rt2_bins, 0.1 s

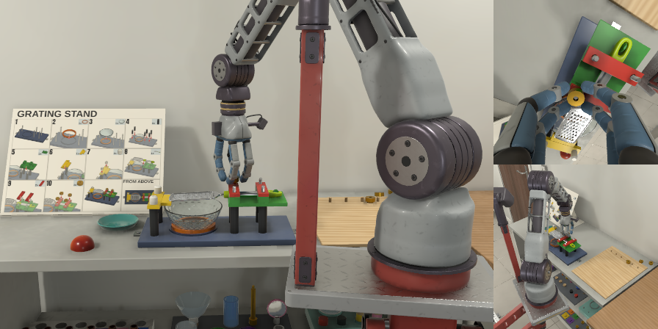R 617 380 973, 0 0 -100, -79 -62 0, 16, tips 18 -16 146, 18 16 147, -18 16 147, -18 -16 146. Base. Camera -589 170 1281, 96 14 -22, 15 -99 0

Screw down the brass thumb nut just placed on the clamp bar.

0 128 128 128 128 128 128 242 128 128 128 128 128 128 128 128 128 128 128 128 128 128 128
